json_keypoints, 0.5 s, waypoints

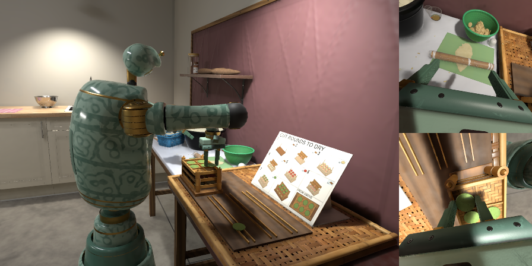R 428 -39 169, -1 -2 -100, -100 0 1, 42. L 461 403 203, 77 4 -64, 5 -100 -1, 110. Base. Camera -45 -1102 563, 35 91 -21, 93 -35 3
{"right": {"points": [430.0, -36.4, 288.6, 459.3, -38.9, 168.2, 397.5, -38.8, 169.0]}, "left": {"points": [368.7, 398.4, 280.1, 463.7, 338.3, 202.6, 457.6, 468.2, 203.6]}, "base": [0.0, 0.0, 0.000]}

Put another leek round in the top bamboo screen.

{"right": {"points": [429.0, -36.8, 278.2, 470.3, -38.5, 157.7, 384.5, -38.3, 158.8]}, "left": {"points": [368.8, 397.9, 280.3, 463.7, 337.8, 202.9, 457.7, 467.6, 203.8]}, "base": [0.1, -0.2, 0.000]}
